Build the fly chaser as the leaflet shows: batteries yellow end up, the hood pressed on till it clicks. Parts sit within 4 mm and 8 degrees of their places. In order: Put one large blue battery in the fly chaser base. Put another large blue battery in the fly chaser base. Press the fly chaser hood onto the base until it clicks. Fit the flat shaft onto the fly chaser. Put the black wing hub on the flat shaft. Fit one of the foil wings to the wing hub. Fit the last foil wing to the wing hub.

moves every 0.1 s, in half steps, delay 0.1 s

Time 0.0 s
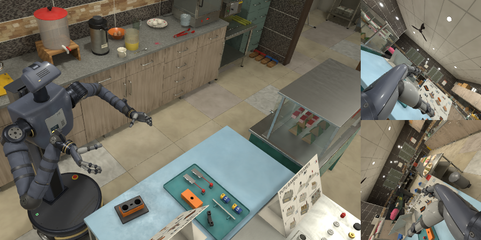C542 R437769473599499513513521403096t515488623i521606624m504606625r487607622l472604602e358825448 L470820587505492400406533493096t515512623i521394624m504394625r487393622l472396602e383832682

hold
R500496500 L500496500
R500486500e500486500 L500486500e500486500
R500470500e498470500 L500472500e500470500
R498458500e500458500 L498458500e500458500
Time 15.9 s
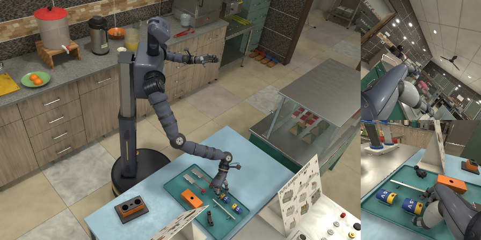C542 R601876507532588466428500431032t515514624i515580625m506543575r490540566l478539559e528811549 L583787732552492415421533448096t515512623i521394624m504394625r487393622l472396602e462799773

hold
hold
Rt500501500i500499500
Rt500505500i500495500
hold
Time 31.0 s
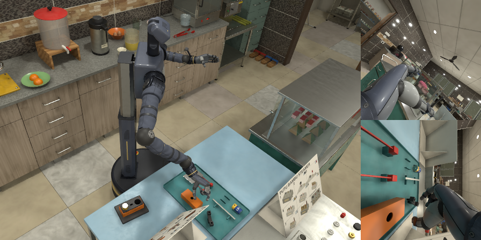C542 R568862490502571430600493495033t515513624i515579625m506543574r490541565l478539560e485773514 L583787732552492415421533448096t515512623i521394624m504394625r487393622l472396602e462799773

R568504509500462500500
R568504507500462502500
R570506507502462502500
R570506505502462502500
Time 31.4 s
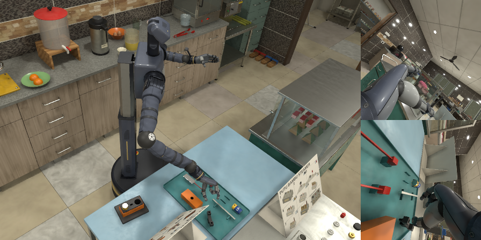C542 R584862492521571432597494524033t515513624i515579625m506543574r490541565l478539560e487780516 L583787732552492415421533448096t515512623i521394624m504394625r487393622l472396602e462799773

R570508505500462502500
R570508505500464504500
R570508505500464504500
R564506501500468504500
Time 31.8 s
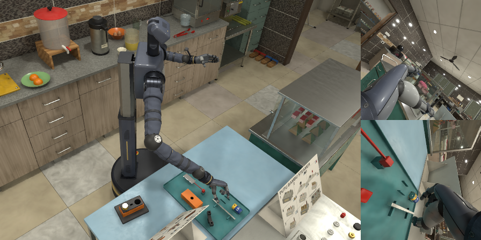C542 R601865493539572442585497552033t515513624i515579625m506543574r490541565l478539560e501785518 L583787732552492415421533448096t515512623i521394624m504394625r487393622l472396602e462799773

R556506500500472504500
R542504500500478504500
R528504500500484504500
R514502500
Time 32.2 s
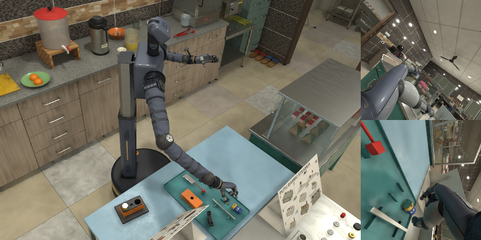C542 R612866494546573449574499567033t515513624i515579625m506543574r490541565l478539560e510786521 L583787732552492415421533448096t515512623i521394624m504394625r487393622l472396602e462799773

hold
hold
hold
R504510498
R506520494
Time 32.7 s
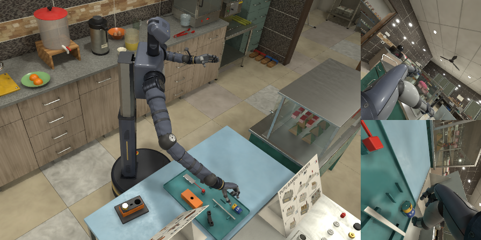C542 R614866494547573451572500569033t515513624i515579625m506543574r490541565l478539560e513786522 L583787732552492415421533448096t515512623i521394624m504394625r487393622l472396602e462799773

R508530492
R508534490
R510534492
R508528492
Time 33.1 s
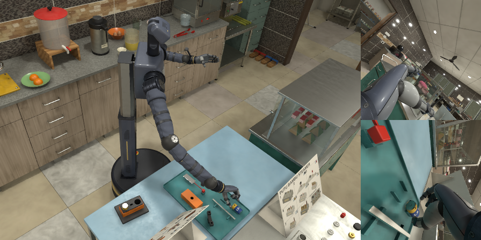C542 R615872492547573451572500569033t515513624i515579625m506543574r490541565l478539560e517792527 L583787732552492415421533448096t515512623i521394624m504394625r487393622l472396602e462799773

R506522494
R502514496
R502506498
hold
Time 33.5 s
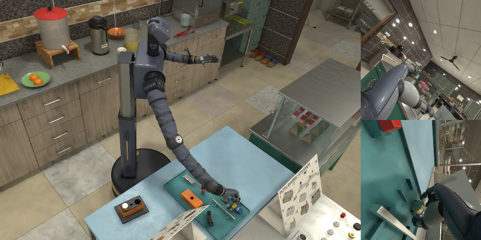C542 R617877491547573451572500569033t515513624i515579625m506543574r490541565l478539560e523797532 L583787732552492415421533448096t515512623i521394624m504394625r487393622l472396602e462799773

hold
hold
Rt500505500i500495500
hold
Rt500505500i500495500
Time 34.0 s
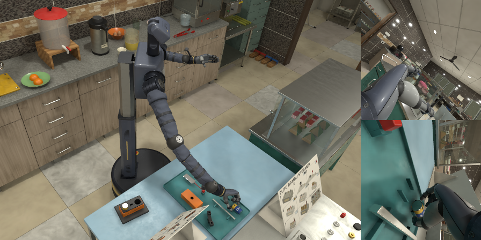C542 R617877491547573451572500569029t515516624i515577625m506543574r490541565l478539560e523797533 L583787732552492415421533448096t515512623i521394624m504394625r487393622l472396602e462799773

Rt500504500i500495500
Rt500504500i500495500
Rt500504500i500495500
Rt500504500i500495500
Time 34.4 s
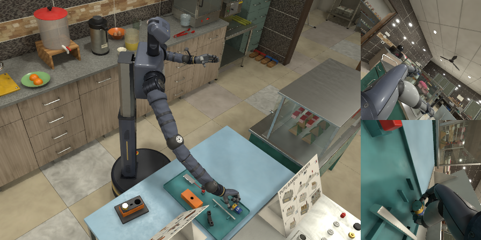C542 R617877491547573451572500569021t515521624i515571625m506543574r490541565l478539560e523797533 L583787732552492415421533448096t515512623i521394624m504394625r487393622l472396602e462799773

Rt500504500i500495500
Rt500505500i500499500
Rt500501500i500498500
Rt500507498i501490498m500500499l501500499
Rt501514496i503482495m500500497r500500497l501500497
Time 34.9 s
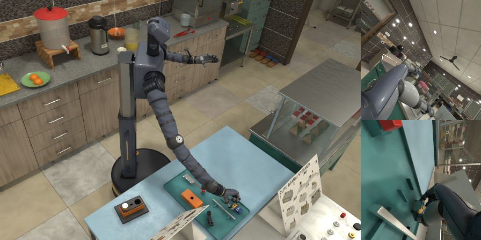C542 R617877491547573451572500569017t515524625i515569626m506543574r490541565l478539560e523797533 L583787732552492415421533448096t515512623i521394624m504394625r487393622l472396602e462799773

Rt501520494i503478493m500500497
Rm500500497r500500497l501500497
Ri503479493m500500497r500500497l501501497
Rm500500497
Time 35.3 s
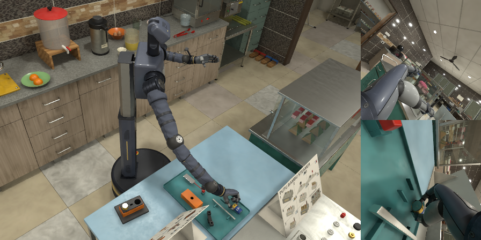C542 R617877491547573451572500569014t515526624i515567625m507543571r490541563l479539557e523797533 L583787732552492415421533448096t515512623i521394624m504394625r487393622l472396602e462799773

Rt502519495m500500497r500501497l500500498
Rm500500497r500501497l500500498
hold
Rm500500498l501499501
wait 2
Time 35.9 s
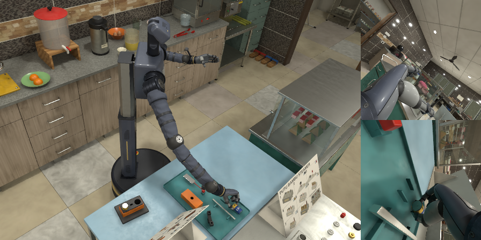C542 R617877491547573451572500569014t515526624i515567625m507543565r490541558l479539554e523797533 L583787732552492415421533448096t515512623i521394624m504394625r487393622l472396602e462799773

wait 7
R500494500
R500488500
R500478500
R498472500
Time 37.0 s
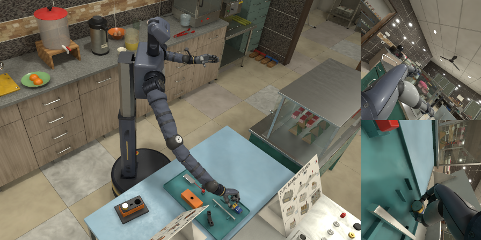C542 R617876491547573451572500569014t515526624i515567625m507543565r490541558l479539554e523796532 L583787732552492415421533448096t515512623i521394624m504394625r487393622l472396602e462799773

R498462500
R500458502
R502454502
R500454500
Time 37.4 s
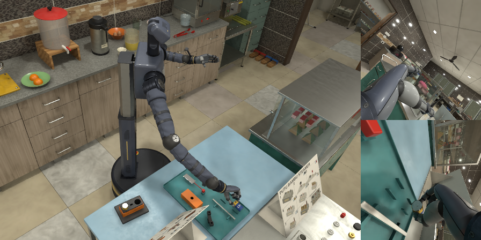C542 R617868491547573451572500569014t515526624i515567625m507543565r490541558l479539554e518790526 L583787732552492415421533448096t515512623i521394624m504394625r487393622l472396602e462799773

R498460500
R500468502
R500482500
hold
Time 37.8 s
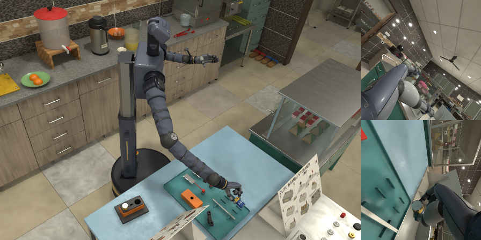C542 R617860491547573451572500569014t515526624i515567625m507543565r490541558l479539554e515784522 L583787732552492415421533448096t515512623i521394624m504394625r487393622l472396602e462799773

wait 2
R500498502
hold
R492494502500496500500
R478490504500492500500
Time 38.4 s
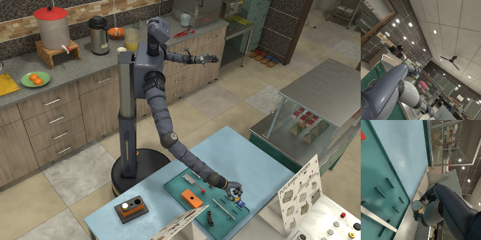C542 R617860491547573451572500569014t515526624i515567625m507543565r490541558l479539554e515783521 L583787732552492415421533448096t515512623i521394624m504394625r487393622l472396602e462799773

R458484506500488500500
R438478507502482502500
R422472507502478506500
R410468507502474510500
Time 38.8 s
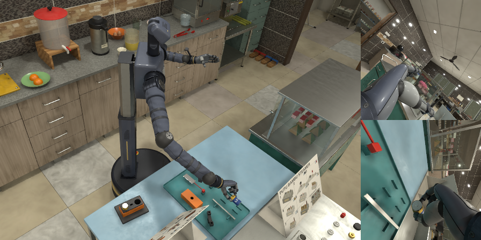C542 R608857492551574456566500575014t516526624i515567625m507543565r490541558l479539554e507778518 L583787732552492415421533448096t515512623i521394624m504394625r487393622l472396602e462799773

R402468507502470512500
R398470503502470516500
R398472501500470520500
R400474499500470522500
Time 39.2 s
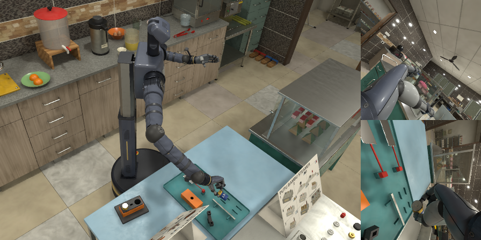C542 R588851494552579467549504587014t516526624i515567625m507543565r490541558l479539554e496763513 L583787732552492415421533449096t515512623i521394624m504394625r487393622l472396602e462799773

R402478497500472526500
R404480495500474528500
R408482493498474530500
R412484493498476530500
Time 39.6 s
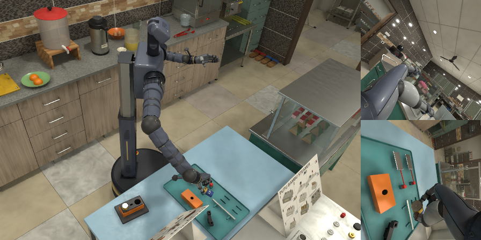C542 R567846494543587476528512595014t515526624i515567625m507543565r490541558l479539554e491750512 L583787732552492415421533448096t515512623i521394624m504394625r487393622l472396602e462799773

R414486493498478530500
R418488493496478532500
R420490493496478532500
R422490493496480532500
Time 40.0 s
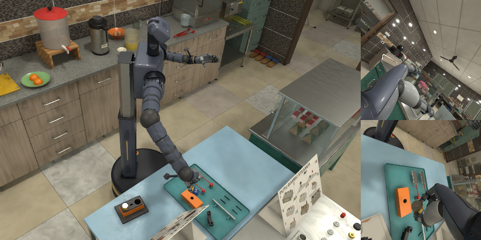C542 R546843493525595480505519598014t515526624i515567625m507543565r490541558l479539554e490740514 L583787732552492415421533448096t515512623i521394624m504394625r487393622l472396602e462799773

R424492493496482534500
R426494493494480534500
R430496491494480532500
R432498493494482532500
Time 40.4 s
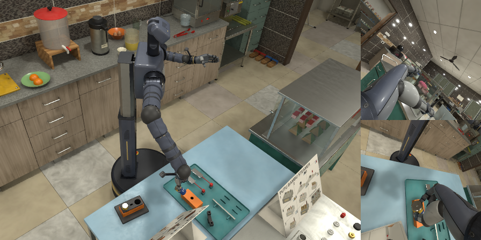C542 R531842491507598479488522597014t515526624i515567625m507543565r490541558l479539554e491736515 L583787732552492415421533448096t515512623i521394624m504394625r487393622l472396602e462799773

R432500493494482534500
R434502493494482534500
R434504493494482532500
R436506493494482532500
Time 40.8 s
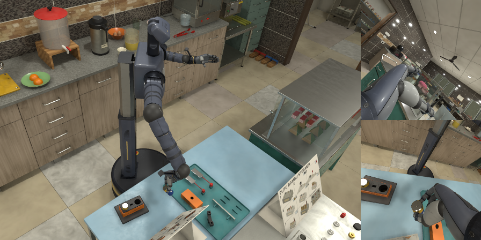C542 R515842490487596474470521593014t515526624i515567625m507543565r490541558l479539554e494735515 L583787732552492415421533448096t515512623i521394624m504394625r487393622l472396602e462799773

R438508495492482532500
R438512495492480530500
R438514493494480530500
R440518493494480532500
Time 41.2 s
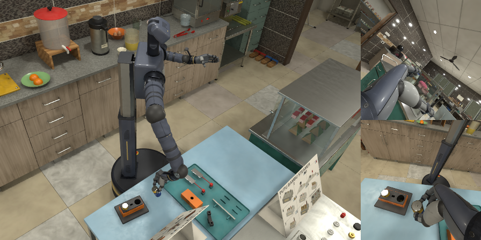C542 R501844488470589466452517586014t515526624i515567625m507543565r490541558l479539554e496736515 L583787732552492415421533448096t515512623i521394624m504394625r487393622l472396602e462799773

R442522496492480530500
R446528496492480530500
R450530496492480528500
R456530496494480524500
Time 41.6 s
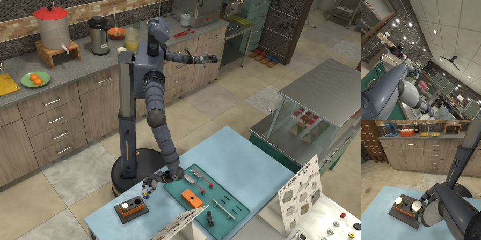C542 R488848486457578456437508577014t515526624i515567625m507543565r490541558l479539554e497743514 L583787732552492415421533448096t515512623i521394624m504394625r487393622l472396602e462799773

R466528498494484520500
R476522500494488516500
R486514500496492510500
R494506500
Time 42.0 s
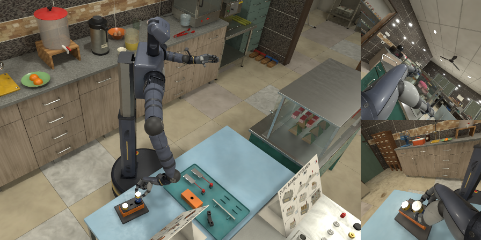C542 R480854485451569447427501569014t515526624i515567625m507543565r490541558l479539554e495753512 L583787732552492415421533448096t515512623i521394624m504394625r487393622l472396602e462799773

hold
hold
hold
hold
R500500500
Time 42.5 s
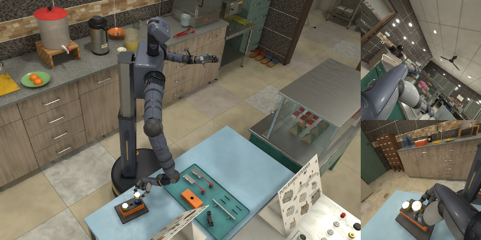C542 R479855485451568446426500567014t515526624i515567625m507543565r490541558l479539554e494755512 L583787732552492415421533448096t515512623i521394624m504394625r487393622l472396602e462799773

R500504502502500500500
R500506502
R502508502
R502510502
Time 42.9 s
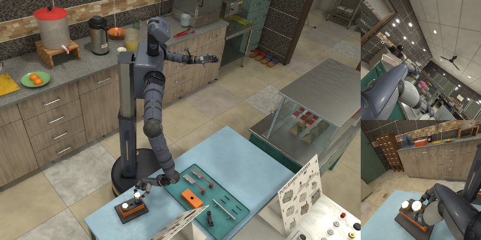C542 R479856485451568446426500567014t515526624i515567625m507543565r490541558l479539554e494756512 L583787732552492415421533448096t515512623i521394624m504394625r487393622l472396602e462799773

R500510502
R500510502
R500510502
R500510500
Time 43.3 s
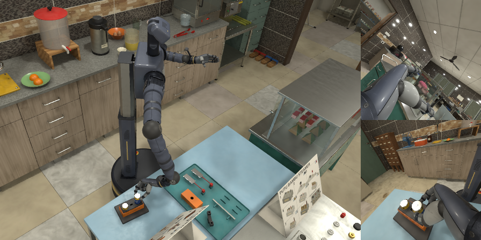C542 R479858485450568446426500567014t515525624i515566625m507543565r490541558l479539554e493759512 L583787732552492415421533448096t515512623i521394624m504394625r487393622l472396602e462799773

R500512500
R500516502
R500498500 B500500500
R498494500
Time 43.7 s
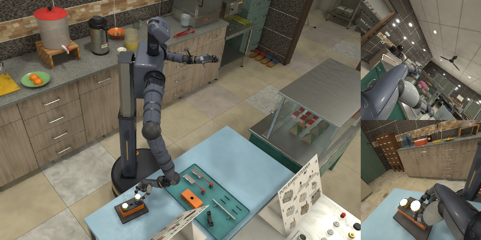C542 R480859485450568446426500567015t517524625i516565625m507543565r490541558l479539554e492761512 L583787732552491415421533448096t515512623i521394624m504394625r487393622l472396602e462799773

hold
hold
hold
hold
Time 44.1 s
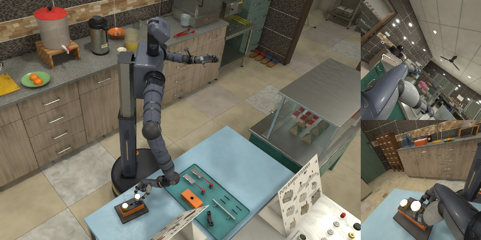C542 R479859485451568446426500567015t516524624i515565625m507543565r490541558l479539554e493760512 L583787732552492415421533448096t515512623i521394624m504394625r487393622l472396602e462799773

R500496500
R500492500
R500490502
R500490502
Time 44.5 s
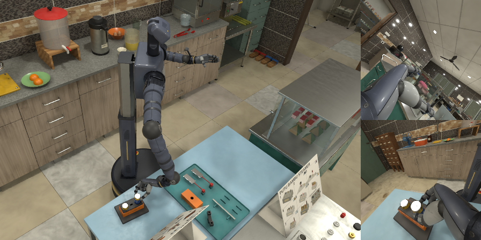C542 R479858485451568446426500567015t515524624i515565625m507543565r490541558l479539554e493759512 L583787732552492415421533448096t515512623i521394624m504394625r487393622l472396602e462799773

R500492500
hold
hold
hold
R500502502498500496500
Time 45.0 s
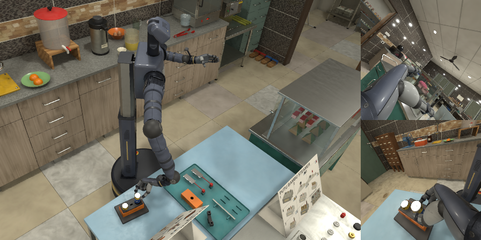C542 R479857485451568446426500567015t515524624i515565625m507543565r490541558l479539554e494757512 L583787732552492415421533448096t515512623i521394624m504394625r487393622l472396602e462799773

R500504504492500492500
R498506504490500490500
R498508504490500492500
R498510502
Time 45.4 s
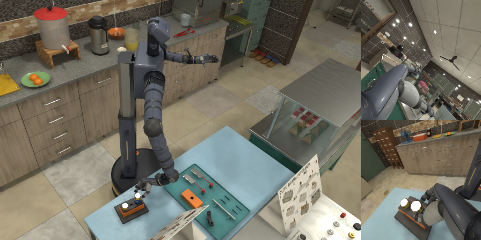C542 R479858486454568443426507567015t515524624i515565625m507543565r490541558l479539554e494755512 L583787732552492415421533448096t515512623i521394624m504394625r487393622l472396602e462799773

R500510500498500498500
R500510500
R500510500
R500510500
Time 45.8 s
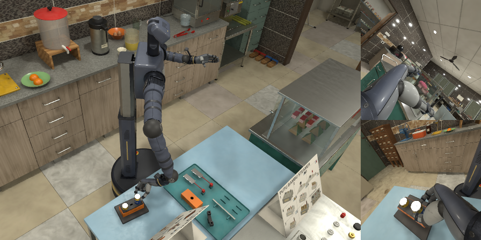C542 R479860486455568441427510567015t515524624i515565625m507543565r490541558l479539554e494756512 L583787732552492415421533448096t515512623i521394624m504394625r487393622l472396602e462799773

R500508500
R500510502
R500510502
R500510500
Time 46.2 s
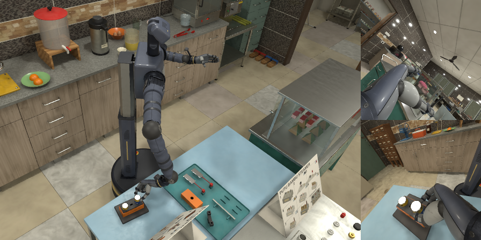C542 R479863486455568441426510567015t515524624i515565625m507543565r490541558l479539554e493759512 L583787732552492415421533448096t515512623i521394624m504394625r487393622l472396602e462799773

R502510500
R502510500
R500508500
R500510500
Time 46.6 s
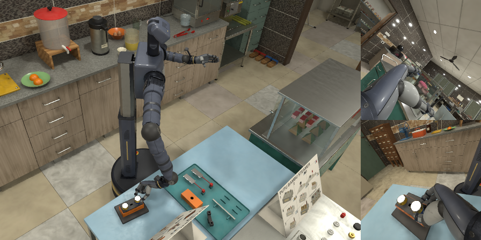C542 R479865486455568441426510567015t515524624i515565625m507543565r490541558l479539554e492762512 L583787732552492415421533448096t515512623i521394624m504394625r487393622l472396602e462799773

R500510502
R500510500
R500508500
R500510500
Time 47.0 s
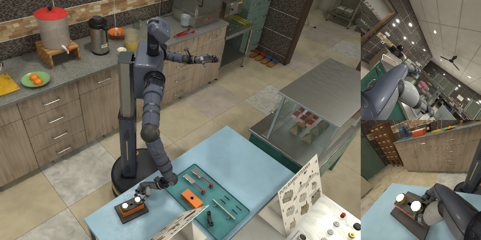C542 R479867485455568441426510567015t515524624i515565625m507543565r490541558l479539554e491765513 L583787732552492415421533448096t515512623i521394624m504394625r487393622l472396602e462799773

R500510502
R500498500l500499500
hold
hold
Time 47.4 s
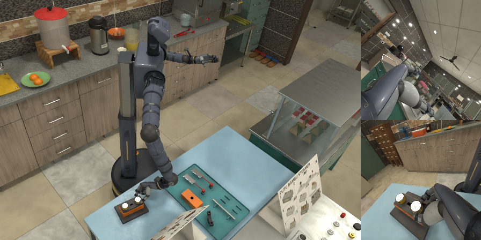C542 R480867486455567441426510567015t515524625i515565625m507543565r490541558l479538554e491766513 L583787732552492415421533448096t515512623i521394624m504394625r487393622l472396602e462799773

hold
hold
hold
Rt501515497i502487496
R498498500t500504499i500496499
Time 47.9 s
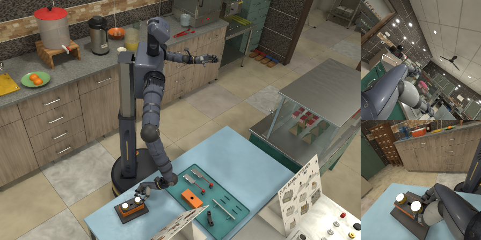C542 R479867486455568441426510567015t515524625i515565625m507543565r490541558l479538554e491765513 L583787732552492415421533448096t515512623i521394624m504394625r487393622l472396602e462799773

Rt500499500i500501500
R500498502t500498500i500502500
Rt500497500i500503500
R500498500t500496500i500505500
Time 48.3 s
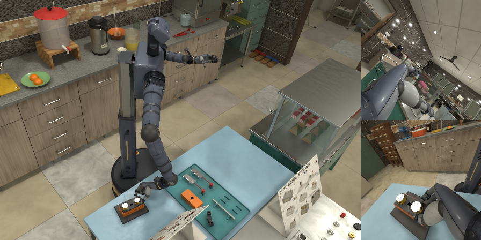C542 R479867486455568441426510567018t515522625i515567625m507543565r490541558l479538554e491765513 L583787732552492415421533448096t515512623i521394624m504394625r487393622l472396602e462799773

Rt501490499i500511500m500500505r500500503l500500502
Rt500493500i500510500m500500506r500500504l500501504
Rt500496500m500500506r500499503
Rm500500505r500500502l501501503
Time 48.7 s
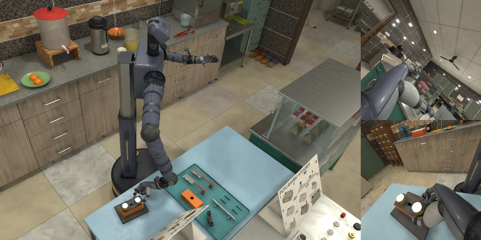C542 R479867486455568441426510567031t515514624i515577625m507543569r490541561l478538556e491765513 L583787732552492415421533448096t515512623i521394624m504394625r487393622l472396602e462799773

R502498500t500498500i500503500r500500502
R506492506t500490500i500511500r500500502
R510486514500498500500t500490500i500511500r500500502
R514478518502496500500r500500502
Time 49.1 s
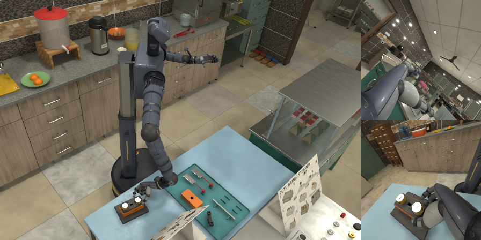C542 R480866486455568441426510567038t515510625i515583625m507543574r490541563l479539559e491764513 L583787732552492415421533448096t515512623i521394624m504394625r487393622l472396602e462799773

R518474518504492500500
R524472518504486498500r500499501
R528474518506478496500r500499501
R530476514510472496500
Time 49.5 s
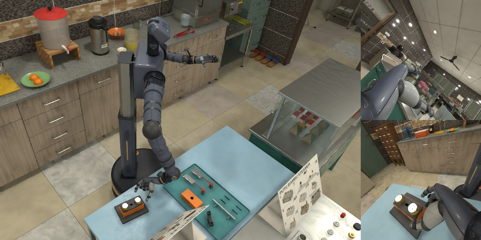C542 R484861490460569440422509562049t515503624i515590625m507543574r490541565l479539559e493758512 L583787732552492415421533448096t515512623i521394624m504394625r487393622l472396602e462799773

R532480510512468498500
R536484508512468498500
R540488506512466498500
R542490504512466498500
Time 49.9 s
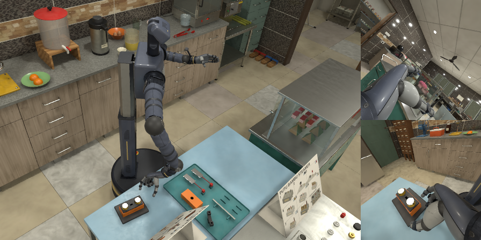C542 R492857493475575438410506544049t515503624i515590625m507543574r490540566l479539559e496751513 L583787732552492415421533448096t515512623i521394624m504394625r487393622l472396602e462799773

R542492504514466498500
R544494504514466498500
R546496504512466500500
R546498502512466502500
